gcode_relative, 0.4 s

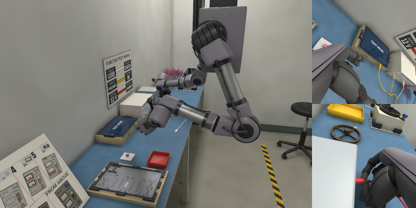R 444 -620 832, 28 -3 -96, -35 -93 -8, 0, tips 14 40 106, 21 52 109, 5 45 63, -12 43 56, -28 40 51. L 308 120 984, 4 -97 -23, -80 -17 57, 96, tips 15 12 123, 26 -105 124, 5 -106 125, -16 -106 122, -40 -102 103. Base. Camera -17 1079 1440, 27 -90 -35, -96 -28 -3

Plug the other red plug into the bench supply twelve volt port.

T1 G91 G1 X-7.2 Y-1.5 Z-1.7 A-0.1 B0.3 C-0.4 S0.0
T1 M100 (thumb) -0.4 -0.4 0.9
M100 (base) 0.1 0.0 0.0
